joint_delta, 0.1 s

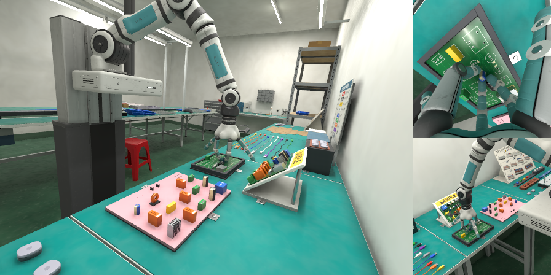R joints -19 53 99 3 27 105, 562 180 25, 0 2 -100, 3 -100 -2, 19, tips 0 -18 147, 111 -36 131, 10 14 147, -10 14 147, -111 -36 130. Torso joints 781. Base. Camera 850 -522 275, -47 86 -22, 86 50 9

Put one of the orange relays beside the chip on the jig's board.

R500498502500500500502t500499500i501499499m501500500r499501500l500500500 B500500500
